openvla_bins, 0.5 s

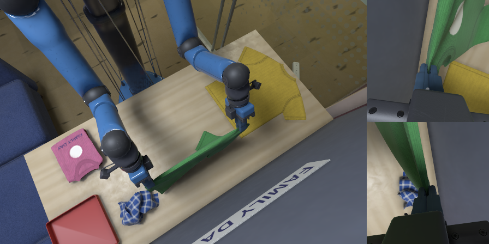R -115 208 688, 28 67 69, 44 55 -71, 5. L 212 16 742, 27 67 69, -45 -55 71, 4. Base. Camera 993, 0 -29 -96

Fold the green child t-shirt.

140 139 93 112 138 125 19 140 139 93 111 139 125 0 128 128 128
